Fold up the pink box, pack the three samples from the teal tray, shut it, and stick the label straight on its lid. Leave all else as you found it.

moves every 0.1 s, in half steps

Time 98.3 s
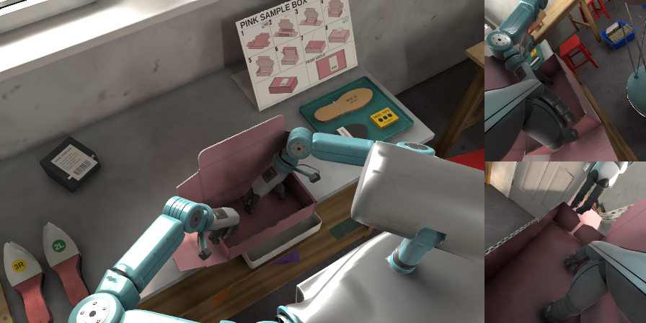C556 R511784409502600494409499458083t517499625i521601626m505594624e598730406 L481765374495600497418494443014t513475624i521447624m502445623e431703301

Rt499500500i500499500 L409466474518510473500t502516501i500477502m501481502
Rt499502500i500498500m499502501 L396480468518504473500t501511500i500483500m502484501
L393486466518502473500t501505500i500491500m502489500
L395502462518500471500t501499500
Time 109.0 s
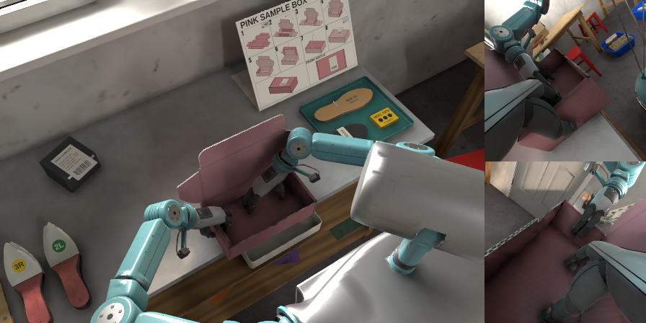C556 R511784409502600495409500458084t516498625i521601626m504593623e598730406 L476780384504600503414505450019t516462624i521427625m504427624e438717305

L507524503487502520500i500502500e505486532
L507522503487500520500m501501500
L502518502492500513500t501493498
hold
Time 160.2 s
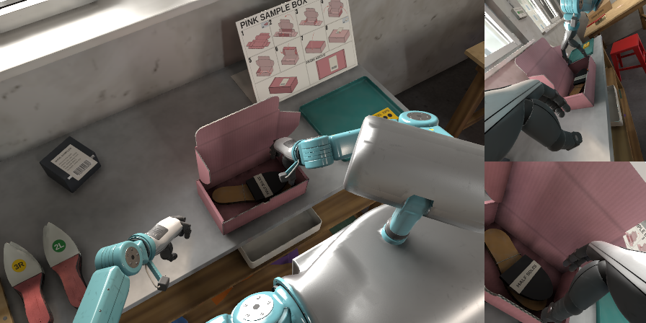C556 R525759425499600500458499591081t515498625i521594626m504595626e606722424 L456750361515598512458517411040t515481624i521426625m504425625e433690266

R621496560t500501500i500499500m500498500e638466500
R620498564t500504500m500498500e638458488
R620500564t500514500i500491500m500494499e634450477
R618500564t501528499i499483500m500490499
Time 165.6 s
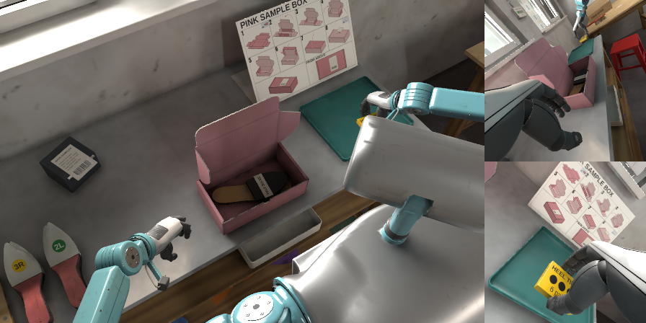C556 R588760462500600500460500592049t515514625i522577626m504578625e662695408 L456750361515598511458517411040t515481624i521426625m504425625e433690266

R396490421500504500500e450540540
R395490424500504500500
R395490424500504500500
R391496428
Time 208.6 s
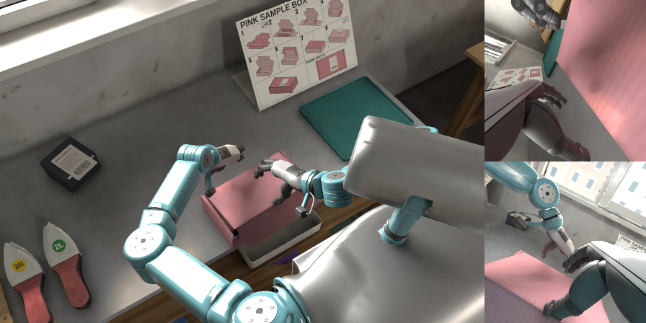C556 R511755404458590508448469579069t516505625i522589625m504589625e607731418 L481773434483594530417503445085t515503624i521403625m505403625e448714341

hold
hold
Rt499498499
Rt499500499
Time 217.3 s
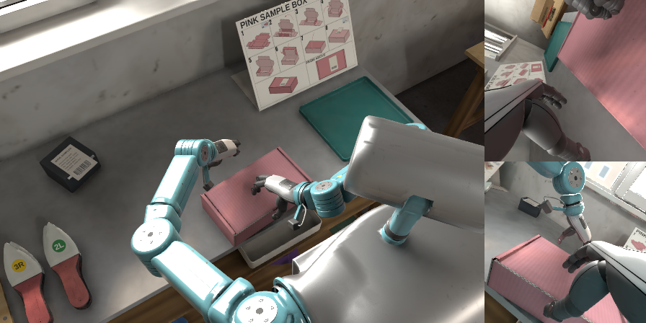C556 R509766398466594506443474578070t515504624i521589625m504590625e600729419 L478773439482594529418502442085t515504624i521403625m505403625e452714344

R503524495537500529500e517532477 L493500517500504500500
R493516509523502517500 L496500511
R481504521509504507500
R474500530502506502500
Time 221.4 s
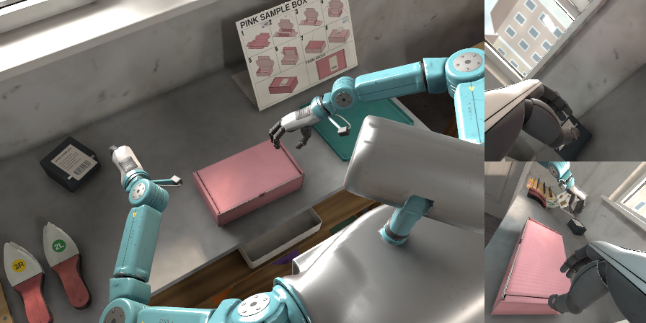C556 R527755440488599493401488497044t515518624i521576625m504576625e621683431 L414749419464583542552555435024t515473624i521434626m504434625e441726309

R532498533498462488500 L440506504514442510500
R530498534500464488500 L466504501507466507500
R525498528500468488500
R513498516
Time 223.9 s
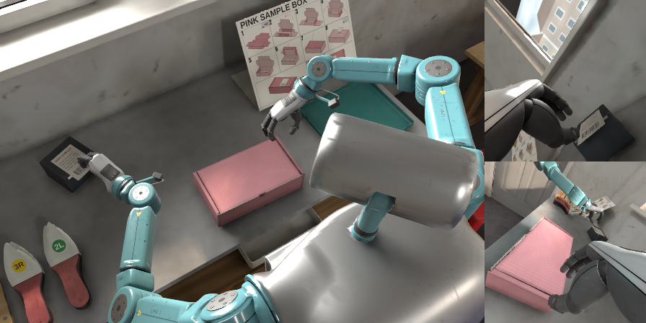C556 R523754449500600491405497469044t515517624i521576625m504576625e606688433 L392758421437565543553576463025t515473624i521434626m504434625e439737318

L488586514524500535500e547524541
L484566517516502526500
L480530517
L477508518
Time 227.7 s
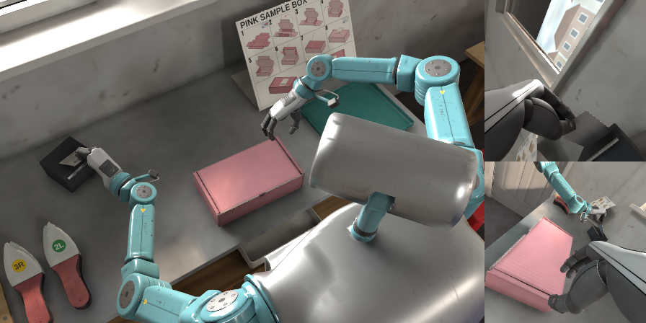C556 R522754449500600491405497469044t515517624i521576625m504576625e606688433 L390751427429550550541587472000t515460623i521450625m504447624e442737325

L595452497500502500500
R500502500 L599460496500504500500e510516484
L602476492500508500500e511518482
L605492487500512500500e515522479
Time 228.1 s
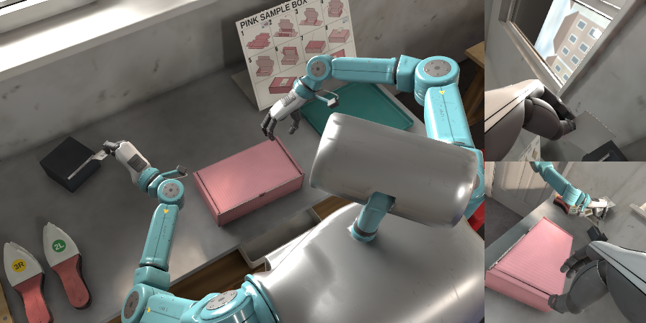C556 R522755449500600491405497469044t515517624i521576625m504576625e605688433 L411744426432550553540586470000t515460623i521450625m504447624e444741320

L607500487500514500500e519524479
L607500487500514502500e521522482
L607500487500514502500e524522486
L607500487500514500500e527520490
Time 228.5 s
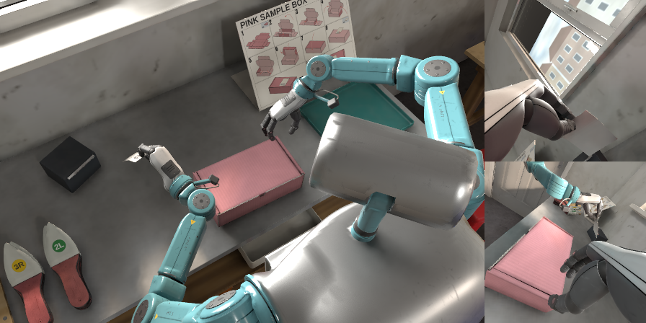C556 R522755449500600491405497469044t515517624i521576625m504576625e605688433 L434743423437550559536587466000t515460623i521450625m504447624e449746316

L607500487500516500500
L607500487500516500500
R500500500 L607502487500514500500
L607500487500514500500e535518503
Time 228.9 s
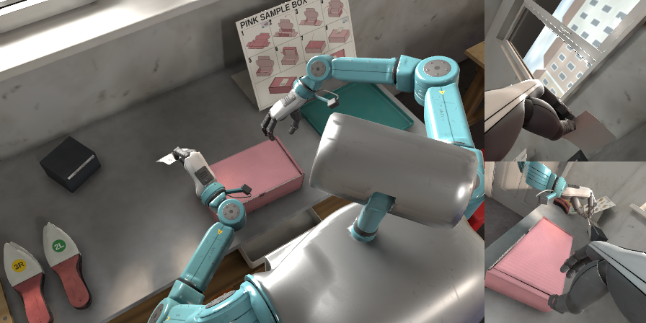C556 R522755449500600491405497469044t515517624i521576625m504576625e605688433 L457744420444550566532587462000t515460623i521450625m504447624e456750315

L607500487500516500500e533516505
L605500487500516500500e537516504
L605500487500514500500e543516505
L607500487500514500500e546516507
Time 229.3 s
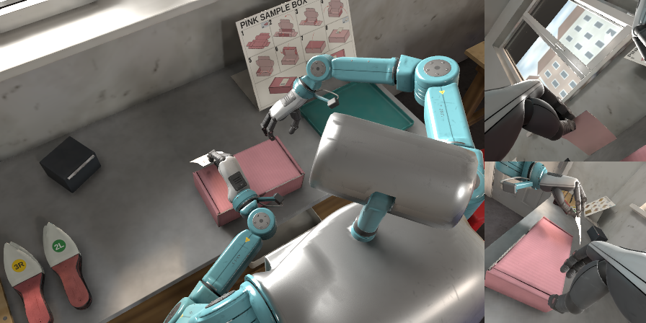C556 R522754449500600491405497469044t515517624i521576625m504576625e605688433 L480743418451550571528587459000t515460623i521450625m504447624e464754316

L607502487500516500500e548514507
L604502493500514500500e551512512
L593508524500510500500e558504533
L575514551e561496551
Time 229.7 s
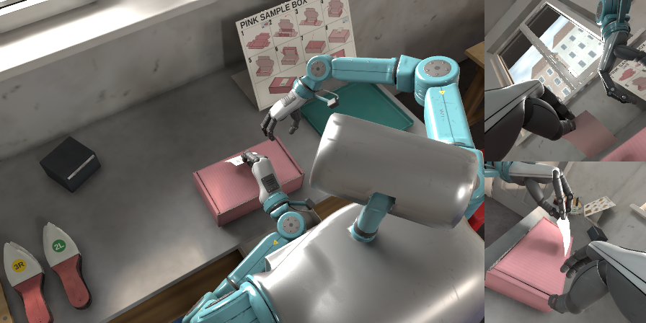C556 R522754449500600491405497469044t515517624i521576625m504576625e605688433 L499744418457550575525587457000t515460623i521450625m504447624e475756319

L543510544
L517504518
hold
hold
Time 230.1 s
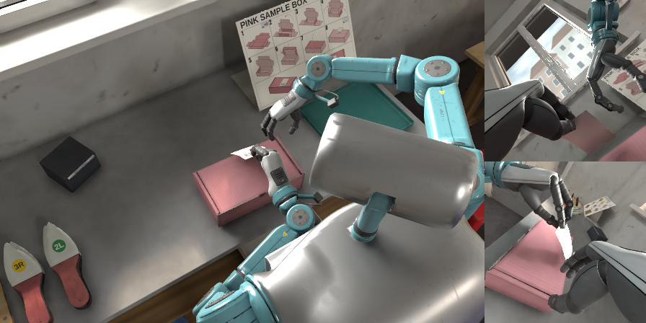C556 R522754449500600491405497469044t515517624i521576625m504576625e605688433 L505745424457550575524587456000t515460623i521450625m504447624e481755324

hold
hold
L500516498
R496500499 L503532495
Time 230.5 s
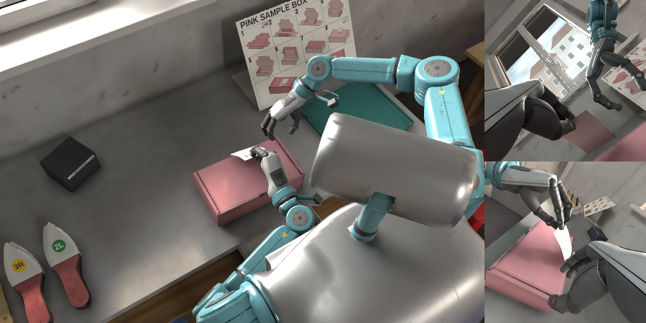C556 R522754449500600491405497469044t515517624i521576625m504576625e605688433 L505748424457550575524587456000t515460623i521450625m504447624e480755324

R478502487 L507538493
R455504473 L508536489
R444504466 L508536485
R442504465 L507536483
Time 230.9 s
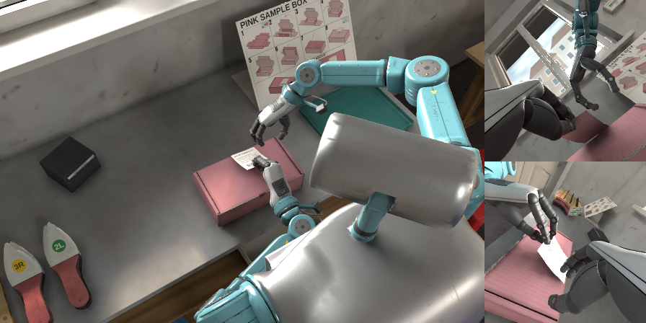C556 R515755445500600491405497469044t515517624i521576625m504576625e600689434 L506754421457550576524587456000t515460623i521450625m504447624e481756321

R444506466e452494504 L509534482
R444510466 L509530482
R446516468 L506518489
R453524471
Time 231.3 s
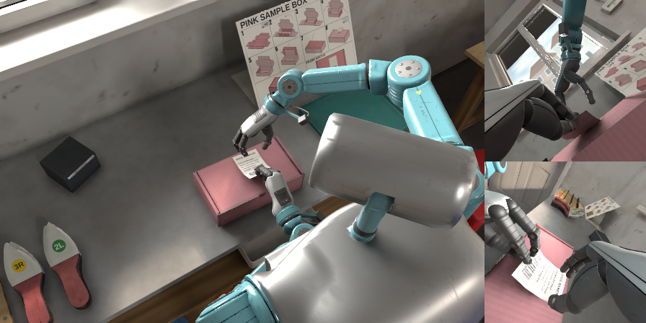C556 R502758437500600491405497469044t515517624i521576625m504576625e590689434 L508760418458550576524587456000t515460623i521450625m504447624e482758319

R471518482
R489506494
hold
hold
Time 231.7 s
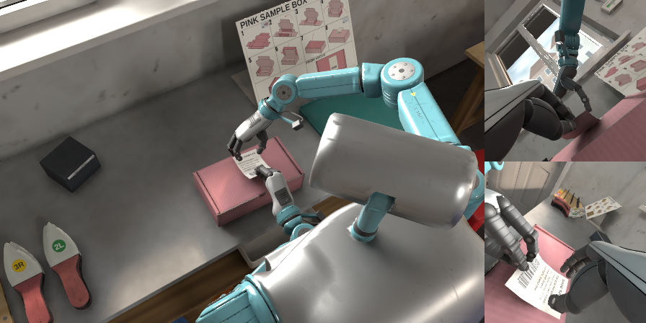C556 R499759435500600491405497469044t515517624i521576625m504576625e587690434 L508760418458550575524587456000t515460623i521450625m504447624e482758319

R500500500
hold
L503500495500498500500
L507500493500496500500
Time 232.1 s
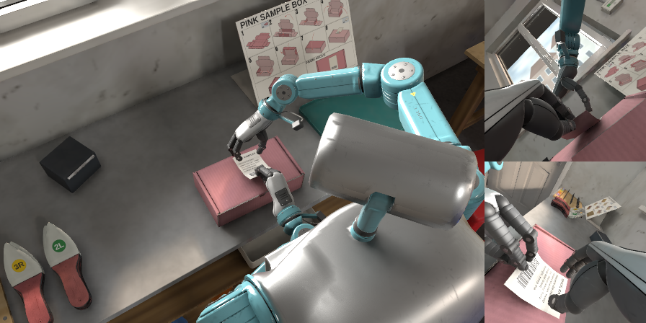C556 R499759435500600491405497469044t515517624i521576625m504576625e587690434 L509760418457550575525587457000t515460623i521450625m504447624e483758319

L509500491500494500500
L507500491
L503502493500498500500
hold
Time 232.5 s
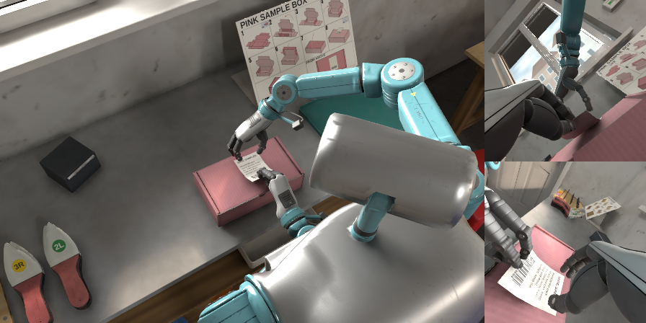C556 R499759435500600491405497469044t515517624i521576625m504576625e587690434 L510760416455550574526587457000t515460623i521450625m504447624e485758318

L500500500
hold
hold
R500520500
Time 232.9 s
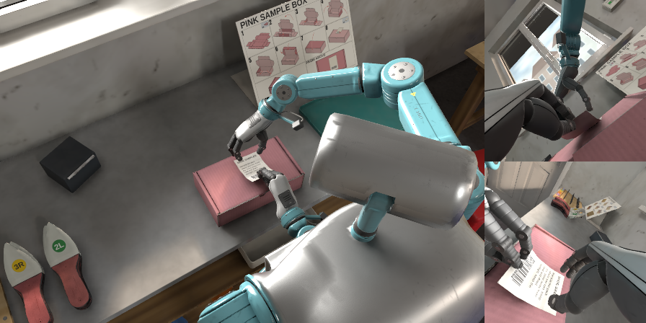C556 R499760435500600491405497469044t515517624i521576625m504576625e587690434 L510760416455550574526587457000t515460623i521450625m504447624e485758318

R500538500
R500542500
R500534500
R500520500
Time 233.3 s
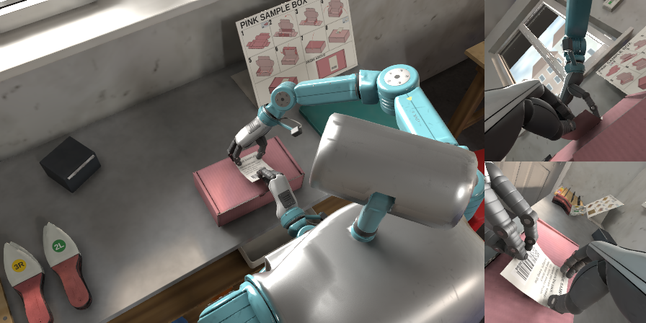C556 R499766435499600491405496469044t515517624i521576625m504576625e586695433 L510760416455550574526587457000t515460624i521449625m504447624e485758318

hold
Rt500501501 Li499509496m500502499
Rm500501501
Rm499502501
Rm499502501
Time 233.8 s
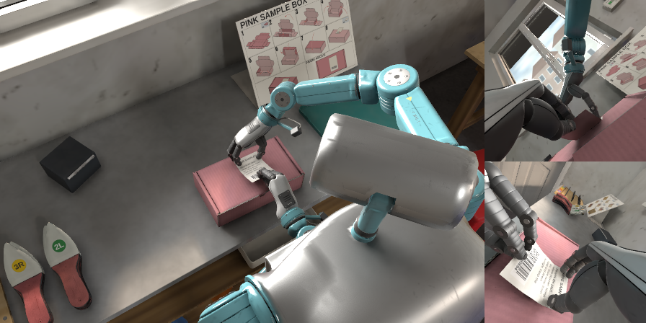C556 R499766435500600491405497469044t516517624i521576625m504576625e585694433 L510760416455550574526587457000t515460624i521449625m504448624e485758318

Rt499501500
R504518499500500500500 Lt500496499i500504499m500501500
Rm500502501 Lt501500500i500501500m501500500
Lt500501500i500499500m500499500
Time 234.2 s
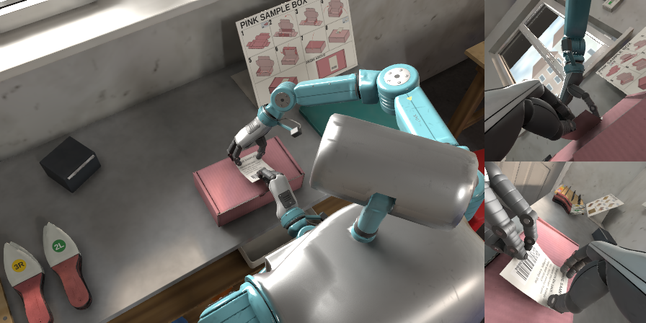C556 R499766435500600492405497470044t516517624i521576625m504576625e585694433 L510760416455550574526587457000t515461624i521449626m504447624e485758318

Lt500502500i500498500m500498500
Rm500502502 Lt500502500i500496500m499497500
Rt498501500 Lt500503500m500496500
Rm500503502 Lt500506500i500491500m500494501
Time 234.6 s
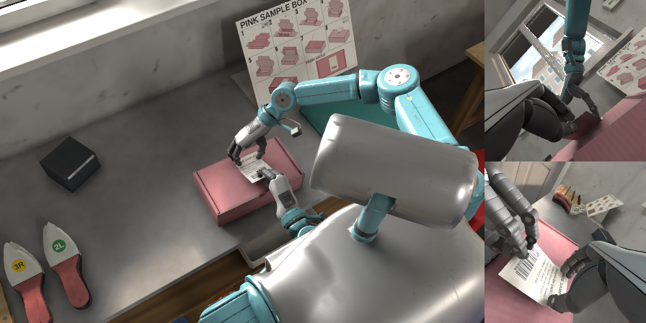C556 R499766435499600492405497470044t516517624i521576625m504576625e586694433 L510760416455550574526587457004t515464624i521445626m504444624e485758318

Lt500507500i500493500
Rt498502500 Lt500507500m500496501
Lt501505500
hold
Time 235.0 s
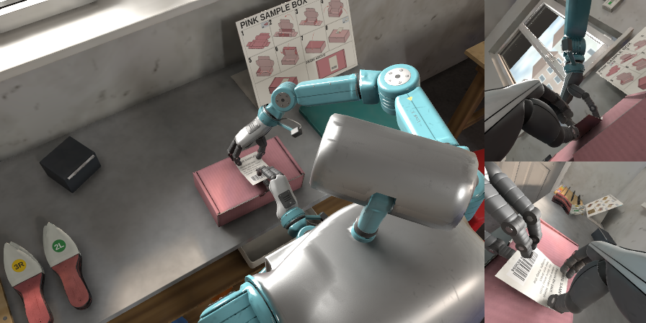C556 R499766435499600492405497470044t516517624i521576625m504576625e586694433 L510760416455550574526587457018t515472624i521439626m504439625e485758318

hold
Lt501500500
Rm500504502 Lt501499500
Lt501498500
Rt497502500
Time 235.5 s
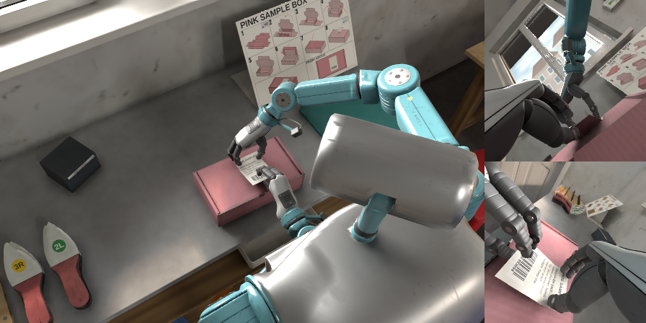C556 R499766435499600492405497470044t516517624i521576625m504576625e586694433 L510760416455550574526587457018t515472624i521439626m504439625e485758318

Lt500498500
L502500498t500498500
L506498489500502500500t500498500e493498495
Rm500505501 L511496478500504500500t500498500
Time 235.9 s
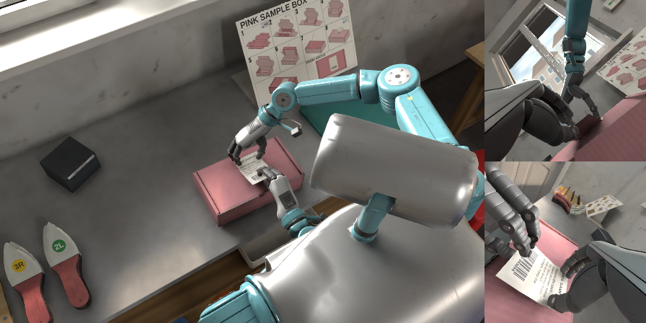C556 R499766435499600492405497470044t515517624i521576625m504576625e586694433 L511760415455550574525587457016t515470624i521439626m504439625e485758318

L510496472500504500500t500498500
L507494481495504497500
L495492507480504489500
L483488531467502481500
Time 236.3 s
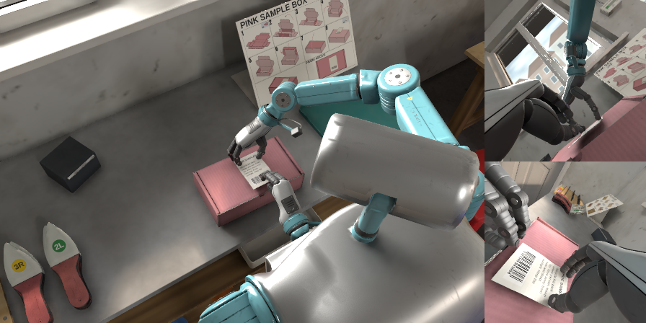C556 R499766435499600492405497470044t515518624i521576625m504577625e586694433 L512759411459556573527583451014t516468624i521439626m504439625e483758315

Rm500504502 L478486540460502478500
L478492542464504479500e506490536
L474506551478504487500
L467520560
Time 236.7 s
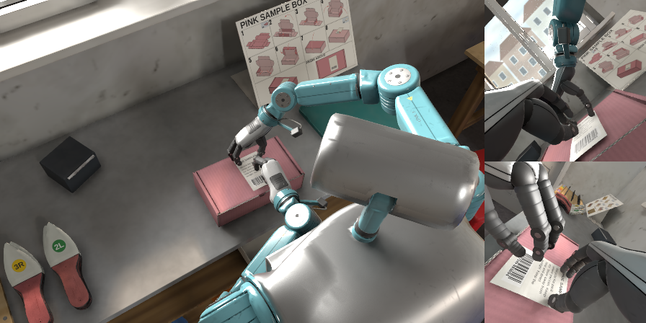C556 R499766435499600492405497470044t515518624i521576625m504577625e586694433 L507758420469576558536565433014t516468624i521439626m504439625e484757321

L464528565498500498500
L467528558
Rt498501500 L481526535
Rm500503501 L497522507
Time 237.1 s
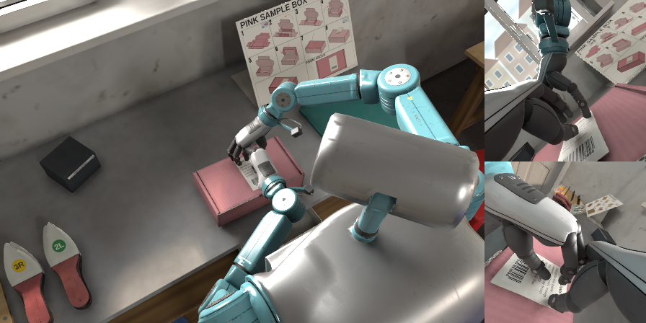C556 R499766435499600492405497470044t515518624i521576625m504577625e586694433 L501764431470577557536564432014t516468624i521439626m504439625e483754327

Rt498500500 L511514480
L518510463e500510476
L523508456e502512473
L523508456t499507502e505512471
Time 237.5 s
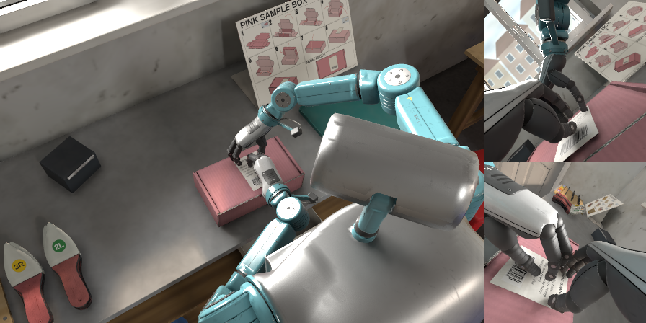C556 R499766435499600492405497470044t515517624i521576625m504576625e586694433 L505765425470576557536565433008t516462623i521439626m504439625e484756323

L523508454t499509502e507510468
L519498452t499510503
Rm500503502 L500476449498506498500t499509502
R504516497 L475460443497514496500t499507502
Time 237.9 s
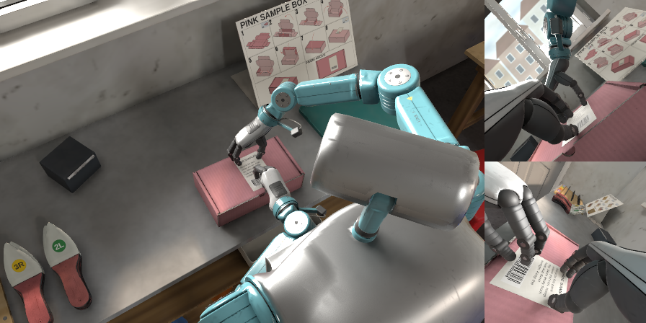C556 R499766435499600492405497470044t515518624i521576625m504577625e586694433 L508763415472577557535564432016t515470625i521439626m504439625e483758316

R505512493 L440466439497522494500t499500500e403496437
R510510486 L415482435497530492500t500497499e365478418
R516510473 L402488433498534490500t501496499e349452407
R522510462e517486503 L402488433498534490500t501497499e348424399
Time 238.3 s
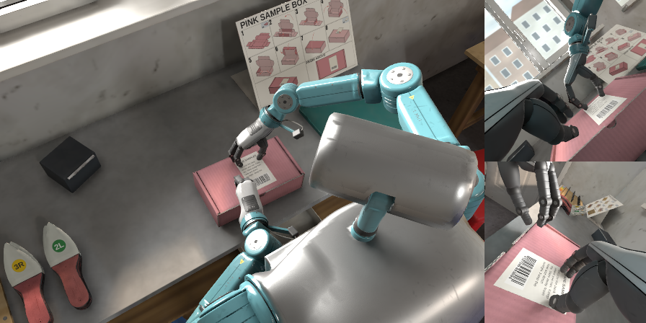C556 R500766433499600492405496470044t513518624i521576625m504577626e588693433 L493758401488579560524561424015t515469625i521439626m504439625e458754299

R526510457e516484501 L402488433496532490500e356396397
R526512457t501499500e516486501 L402488435496532490500e372372397
R524512458t502500500m501501500e514488502 L402490435496532488500e395354399
R526512457m501500500e514488502 L414492441496530490500
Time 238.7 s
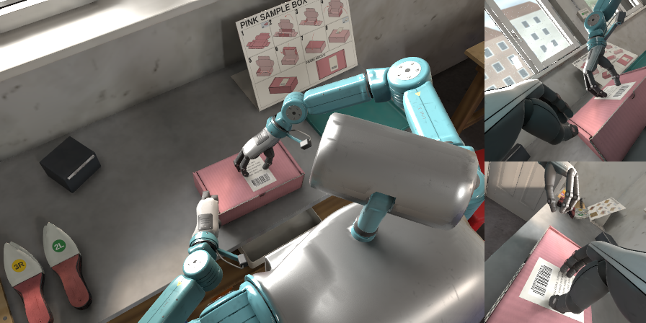C556 R504766425498600492405496470045t513518624i521576625m504579626e592689434 L474755387508580559509558419014t515468624i521439626m504439625e431728278

R526512459t502500500e510486500 L450496465
R523512464m500499500 L484498488500506498500
R516514475t503499500
R510514486m500499500
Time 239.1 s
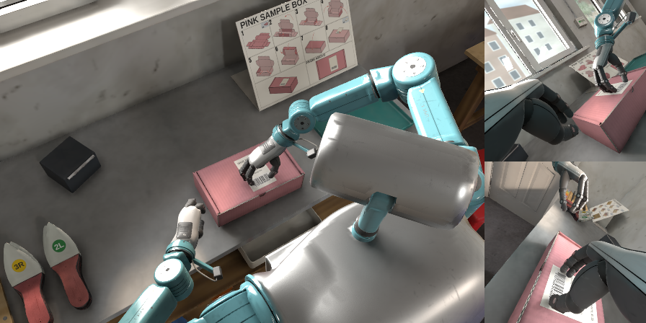C556 R507766419498600492405496470044t513518624i521576625m504578625e594686434 L468755382515580557504558418014t515468624i521439626m504439625e427717272

R507514493m501498500
Rt504498500
Rt504498501
Rt505498501
Rt504496501i500502500m500500501 Lt500501500i500499500m500498500
R507506495t505491501i500505500m500505501 Lt500506500i500493500m500493500
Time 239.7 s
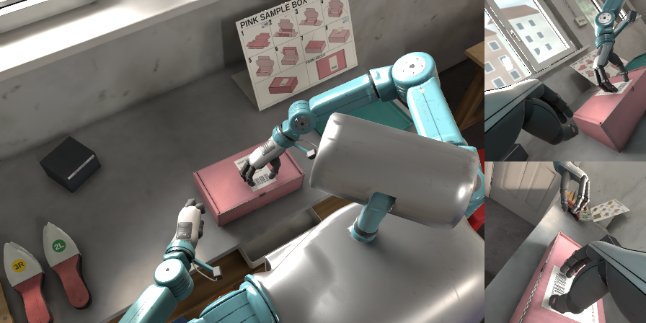C556 R507766418499600492405497469044t514518624i521577625m505577625e593686434 L467755382515581557504558418014t515468624i521439626m504439625e427718272

R507494495t505490501m500506501 Lt500512500i500488500m500487500
R508466501t503491500m500507500 Lt500516500i500483500m500485500
R508434509498504500500t499498500 Lt500513500m500488500
R530434522501512504500t497502499m500500499e552456496
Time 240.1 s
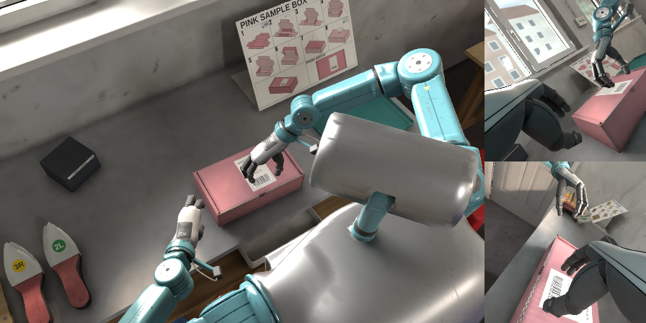C556 R509760419500600491405497470059t518508625i521581625m504583626e597683434 L467755382515581557504558418044t515482624i521423626m504424625e427718272

R561458537503522508500e579460489
R581476548504526510500t498503500
R585480551504528510500t499501500
R585480551504528510500e612512466
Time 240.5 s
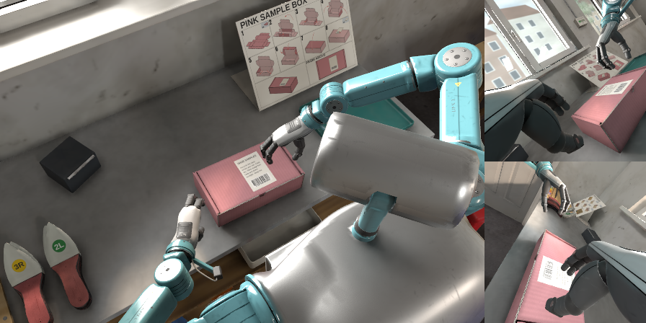C556 R521753427493600494401492485056t516511624i521581625m504582625e616677430 L467755382515580558504558418050t515486624i521421626m504421625e427717272

R583480550506528509500
R585480549506530509500
R583480550504528510500
R560488535503520506500
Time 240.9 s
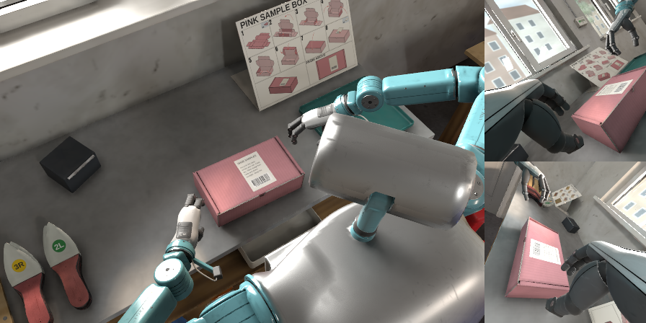C556 R541748439484599501402484508055t515512624i521581625m504582625e638681420 L467755382514581558504558418050t515486624i521421626m504421625e427718272

R525496516
R503500504500502500500
hold
hold
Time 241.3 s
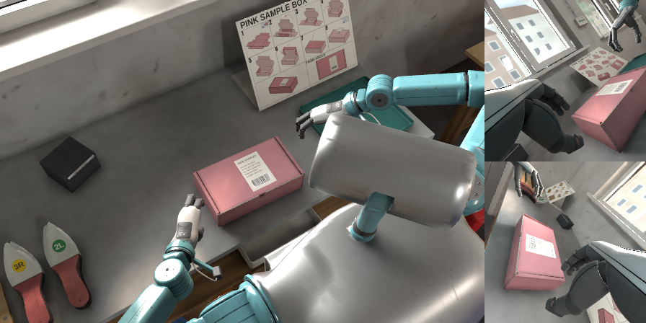C556 R544747441483598502402483512055t515512624i521581625m504582625e641682418 L467755382514581557504557418050t515486624i521421626m504421625e427718272

hold
hold
hold
hold
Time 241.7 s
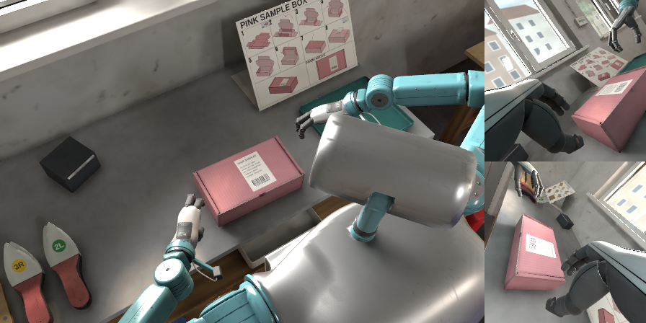C556 R544747441483598502402483512055t515512624i521581625m504582625e641682418 L467755382514581557504557418050t515486624i521421626m504421625e427718272

hold
hold
hold
hold
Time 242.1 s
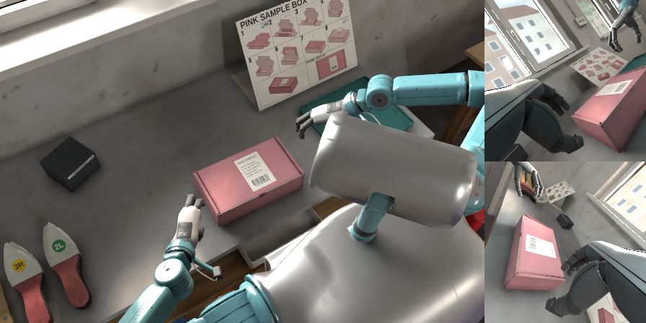C556 R544747441483598502402483512055t515512624i521581625m504582625e641682418 L467755382514581557504558418050t515486624i521421626m504421625e427718272

done
